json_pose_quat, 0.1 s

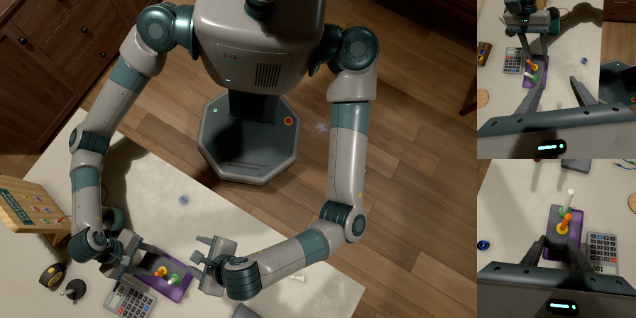R 680 -222 63, 16 46 -87, 94 -34 -1, 58. L 624 -77 197, -7 -49 -87, -99 13 0, 70. Base. Camera 557 31 1120, -23 -4 -97, -16 99 0
{"right": {"position": [0.680, -0.222, 0.063], "rotation": [0.149, -0.791, -0.557, -0.204], "gripper": 0.058}, "left": {"position": [0.624, -0.077, 0.197], "rotation": [0.194, 0.638, -0.726, 0.169], "gripper": 0.070}, "base": [0.000, 0.000, 0.000]}

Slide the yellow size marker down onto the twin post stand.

{"right": {"position": [0.695, -0.234, 0.057], "rotation": [0.143, -0.804, -0.537, -0.212], "gripper": 0.047}, "left": {"rotation": [0.194, 0.637, -0.727, 0.170]}}
